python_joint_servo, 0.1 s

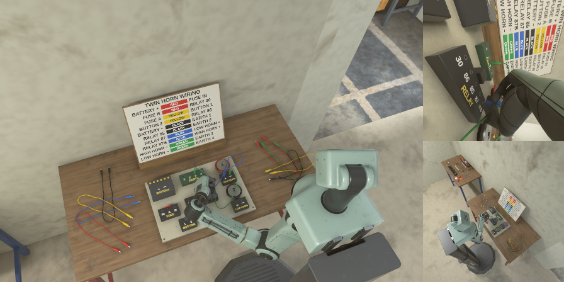R joints -49 2 106 -60 -98 19, 474 146 64, 7 -71 -70, 100 2 8, 0, tips 22 42 129, 25 65 131, 9 54 75, -14 52 68. Torso joints 676. Base. Camera -202 447 1574, 52 -21 -83, -33 -94 3
arm.servo_j([-0.853, 0.029, 1.844, -1.045, -1.709, 0.330])
arm.gripper.move(0.000)
arm.move_thumb(0.022, 0.042, 0.129)
arm.move_index(0.025, 0.065, 0.131)
arm.move_middle(0.009, 0.054, 0.075)
arm.move_ring(-0.014, 0.052, 0.068)
torso.move(0.676)
base.move(0.000, 0.000, 0.000)

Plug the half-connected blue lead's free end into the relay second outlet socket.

arm.servo_j([-0.883, 0.052, 1.788, -1.100, -1.730, 0.324])
arm.move_thumb(0.023, 0.048, 0.127)
arm.move_index(0.026, 0.059, 0.128)
arm.move_middle(0.009, 0.054, 0.076)
arm.move_ring(-0.014, 0.052, 0.067)
